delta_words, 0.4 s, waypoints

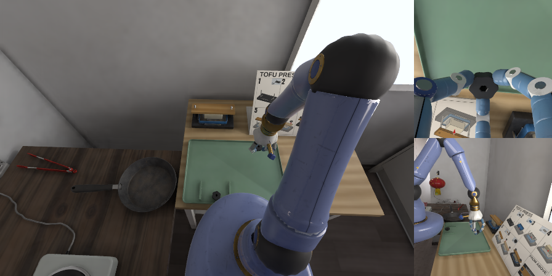R 219 688 424, 1 99 13, -90 -4 43, 28, tips 0 -20 146, 19 11 146, -21 12 146. Base. Camera 773, 0 83 56, 100 0 0

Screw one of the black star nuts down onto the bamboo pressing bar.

R left 41 up 33 away 91 tipaway 2 ccw 42 tipright 6 close 15t500514494i481491490m519489490 B500500500
